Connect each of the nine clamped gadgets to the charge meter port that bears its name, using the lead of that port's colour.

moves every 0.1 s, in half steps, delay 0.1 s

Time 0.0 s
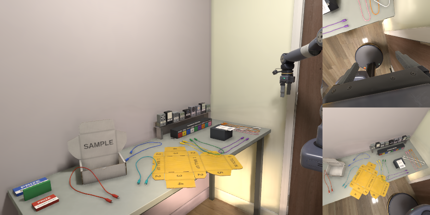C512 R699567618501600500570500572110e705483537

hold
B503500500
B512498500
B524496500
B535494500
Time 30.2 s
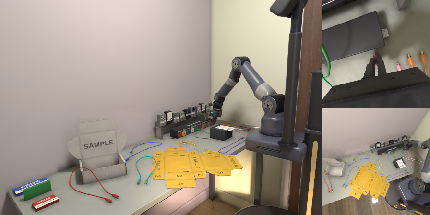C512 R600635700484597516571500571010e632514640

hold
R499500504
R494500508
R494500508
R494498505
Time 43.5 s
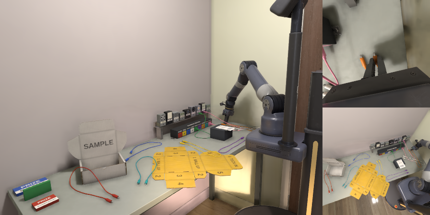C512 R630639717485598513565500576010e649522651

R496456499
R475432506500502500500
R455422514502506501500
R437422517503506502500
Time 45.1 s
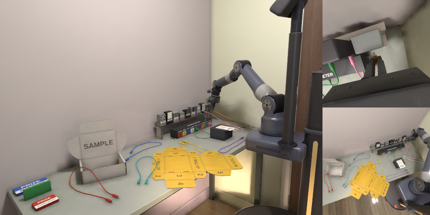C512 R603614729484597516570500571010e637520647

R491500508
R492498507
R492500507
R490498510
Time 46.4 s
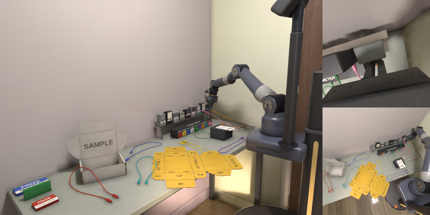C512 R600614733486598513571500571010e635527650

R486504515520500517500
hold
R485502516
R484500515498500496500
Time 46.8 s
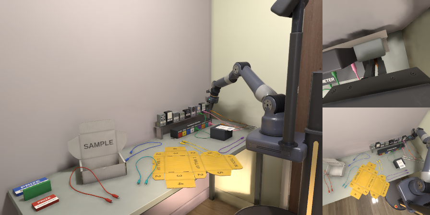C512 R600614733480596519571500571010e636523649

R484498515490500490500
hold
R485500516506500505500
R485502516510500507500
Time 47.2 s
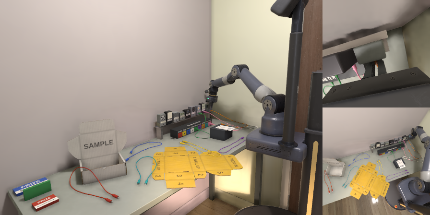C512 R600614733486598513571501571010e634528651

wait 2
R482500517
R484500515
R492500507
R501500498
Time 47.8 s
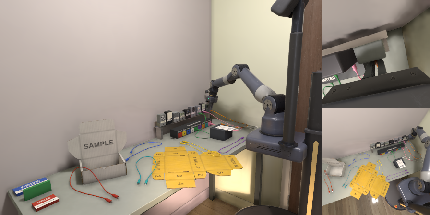C512 R600614733486598514571500571010e635527650

R505500496
hold
R502500497
hold
R502500497500500500515
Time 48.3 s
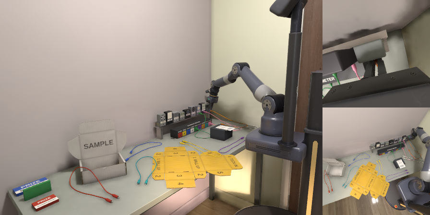C512 R600614733484597517571500571010e636524649

hold
hold
hold
R501494498
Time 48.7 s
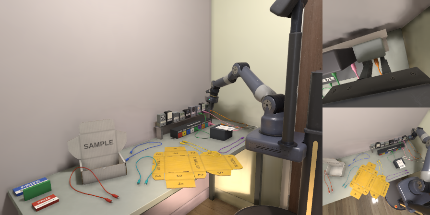C512 R600614732484597516571500571025e636524649

R501480498
R502462497
R504444495
R504436495
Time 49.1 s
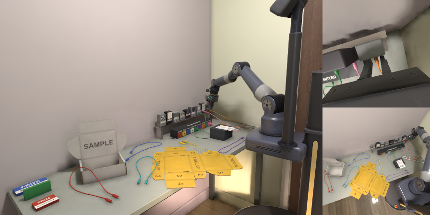C512 R601610732484597517571500571025e636522648

R504442495
R504456495
R504476498
hold
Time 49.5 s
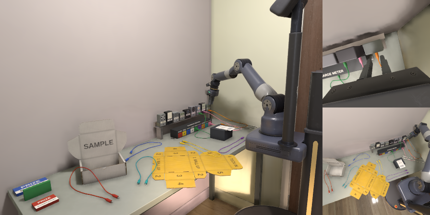C512 R601599731484597517571500571025e637517645

hold
hold
R503498482500496500500
R506498465500490500500
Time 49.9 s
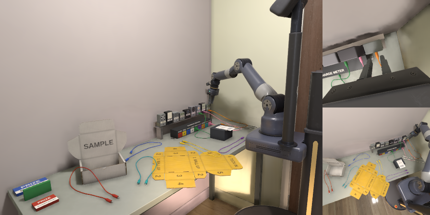C512 R601598731484597516570500571025e638517645

R510496443500482500500
R513498430500476500500
R517498418498470499500
R517498410498466499500
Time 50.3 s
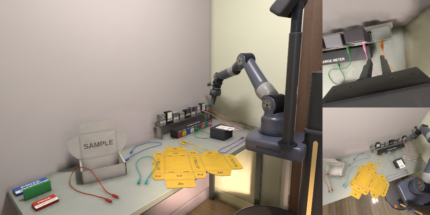C512 R604598716481597513557500582025e641506636

R517498410498464499500
R518502413500464497500
R517508418500464497500
R517518418498464499500
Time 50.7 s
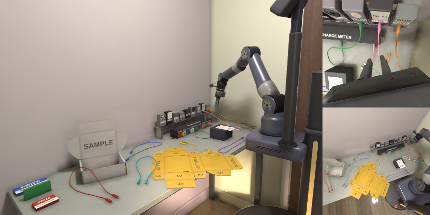C512 R607598700480598508536499593025e643499628

R515532424498464499500
R515548431498464499500
R510562443498464499500
R510572453501466498500
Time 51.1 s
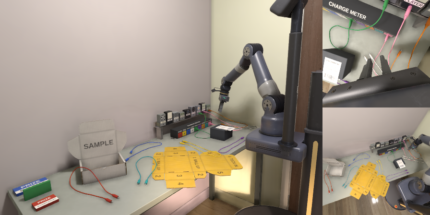C512 R610607684479598502509500600025e645495622

R508572463501470498500
R506568472500476500500
R504554481500486500500
R505538486500492500500
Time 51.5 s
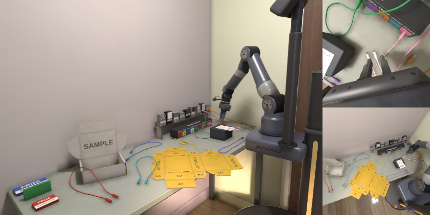C512 R611623677480598498488500599025e642499628

R503518492
R502504497
hold
hold
R498514499
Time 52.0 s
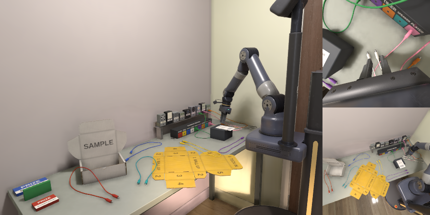C512 R612626676480598497486500599025e641500629

R497530500500498500500
R497544500500496500500
R498546499500496500500
R498540499
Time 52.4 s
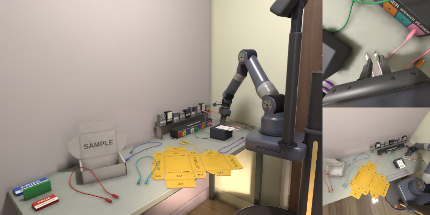C512 R611631676480598497485500599025e640504633

R500530500
R501522498
R501516498
hold
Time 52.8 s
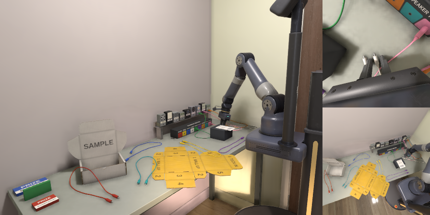C512 R611639676480598497484500599025e638508637

hold
R500504500500500500475
hold
hold
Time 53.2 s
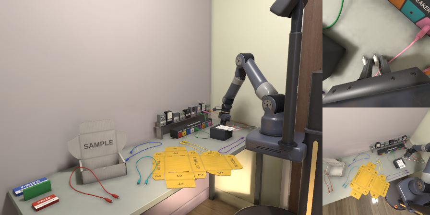C512 R611639676480598497484500599020e638509638

hold
R501504498
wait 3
R519492502
R532478504
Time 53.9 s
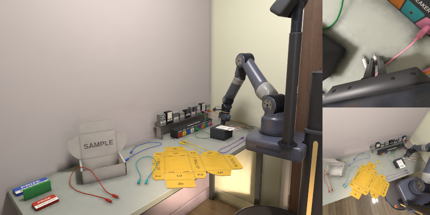C512 R611639676480598497484500599010e639508637

R523450502500504500500
R501430496500510500500
R466438485500520500500
R435462473500530500500
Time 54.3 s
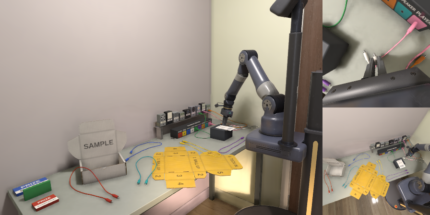C512 R614628676480598498489500599010e641501630

R420482470500536500500
R423492469500536503500
R426496472500536503500
R430498473500536503500
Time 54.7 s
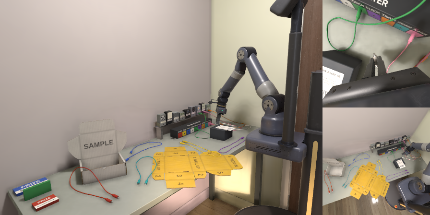C512 R599625670480598503512499599010e635499624

R432500474499536502500
R432500474499536502500
R430500473500536503500
R428502473500534503500
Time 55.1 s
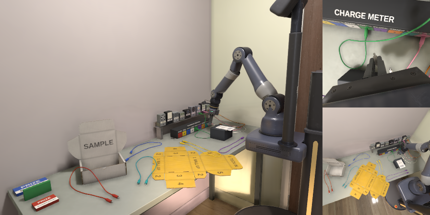C512 R584625665481598508538500592010e627500620

R426508475500534503500
R430516477500534503500
R436528485500530503500
R450536493500524500500
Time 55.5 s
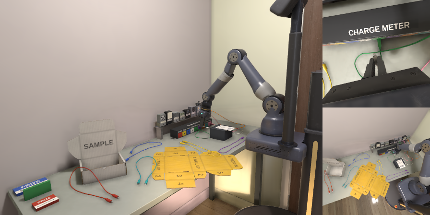C512 R568627659482597514560500580010e617503616

R468536499500516500500
R482530501500510503500
R493516502
R499504502500500500500
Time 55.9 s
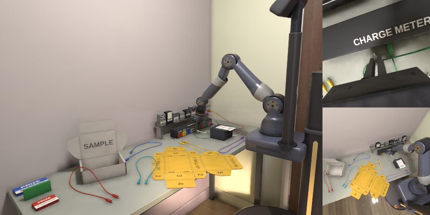C512 R560635659484597516570500571010e609510617

hold
R503498500
hold
hold
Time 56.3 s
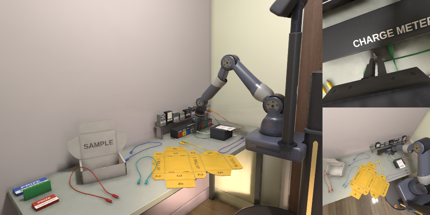C512 R559635659484597516570500571010e608510618

R506498499
hold
hold
hold
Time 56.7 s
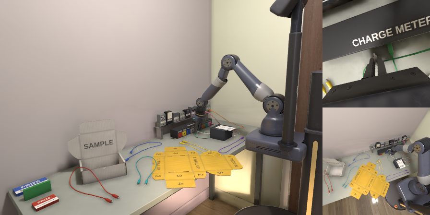C512 R560635659484597516570500571010e609510618

R495498506
R489498512
R489500512
R493498510
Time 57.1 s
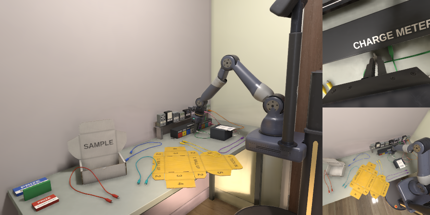C512 R558635660484597516570500571010e608512618

R494498508
R493498510
R489498512
R485498516
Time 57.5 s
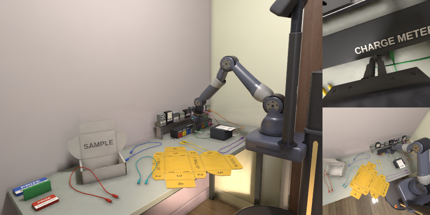C512 R557636662484597516570500571010e607512619

R483496520
R480498520
R483498520
hold
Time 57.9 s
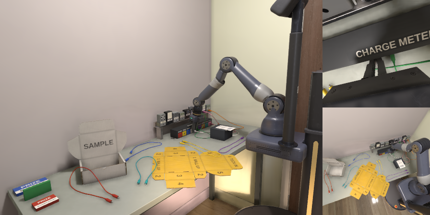C512 R555635663486598514570500571010e606514620

hold
R485498516
R485500516
R494500508
R503500500
R505500496
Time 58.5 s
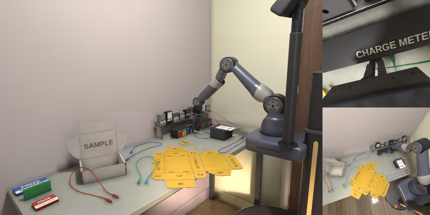C512 R555636663485598515571500571010e607513620

hold
hold
R506498499500500500515
hold
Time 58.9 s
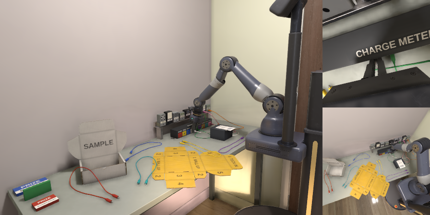C512 R555636663484597516570500571010e607513619

hold
hold
R502496497
R508482493
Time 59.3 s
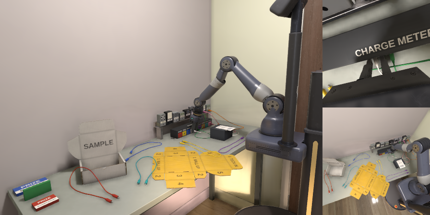C512 R556636663484597516570500571025e607513619

R516466489
R530456490500490500500
R543456492500480500500
R556462499500472500500
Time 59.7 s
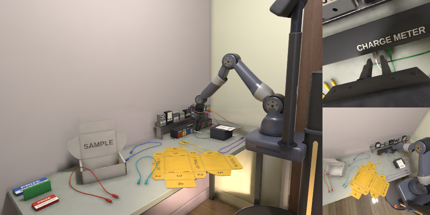C512 R560628661483597516567500574025e614505616

R562468504498468499500
R564472505498466499500
R562478507498466499500
R561482509500466497500
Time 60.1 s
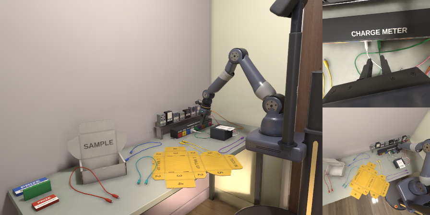C512 R573622662480597510547500588025e624499616

R558482509501466498500
R557482508501466498500
R560482507500466497500
R561482509498464499500
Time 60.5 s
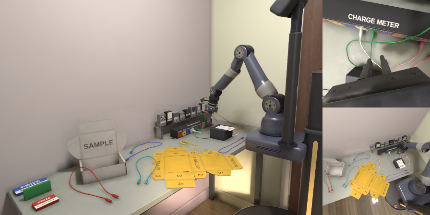C512 R584619663479598506526500596025e630496617

R561482509500464500500
R563480510501466498500
R566480509501468498500
R564482508500470497500
